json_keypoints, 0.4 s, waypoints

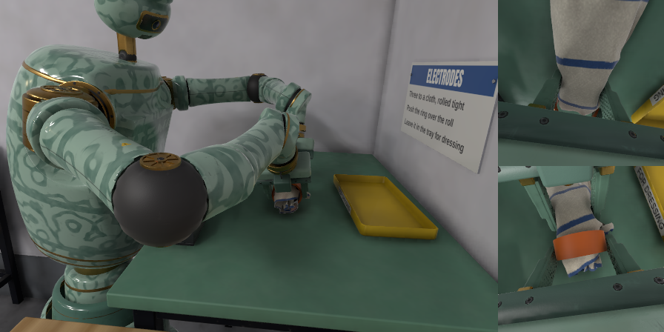R 495 -59 908, 17 61 -77, 99 -9 14, 67. L 498 -9 900, -3 -30 -95, 99 -11 1, 51. Base. Camera 446 -752 1184, -5 95 -30, 100 6 3
{"right": {"points": [474.4, -132.7, 1001.0, 452.0, -55.4, 902.0, 537.4, -63.5, 914.3]}, "left": {"points": [501.7, 27.3, 1014.8, 533.7, -12.7, 900.6, 463.1, -4.9, 900.2]}, "base": [0.0, 0.0, 0.000]}

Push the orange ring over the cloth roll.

{"right": {"points": [476.7, -133.7, 992.1, 459.1, -53.1, 897.7, 530.4, -62.2, 904.3]}, "left": {"points": [499.3, 14.4, 1010.2, 528.3, -15.2, 893.5, 467.2, -8.4, 892.8]}, "base": [0.1, 0.0, 0.000]}
